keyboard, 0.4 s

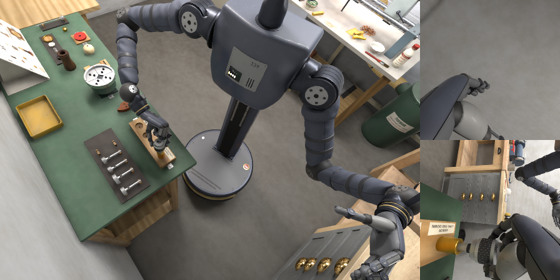R -108 830 404, 3 67 -74, 100 -8 -3, 22, tips 5 23 122, 14 76 125, 7 45 63, -10 43 56, -22 42 51. L 335 450 32, -100 -4 4, 3 23 97, 96, tips 15 12 123, 21 -106 124, 4 -106 125, -13 -107 122, -28 -104 102. Base. Camera 962, 10 88 46, 99 -12 0

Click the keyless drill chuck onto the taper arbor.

R> d2 r12 s1 j3 x14
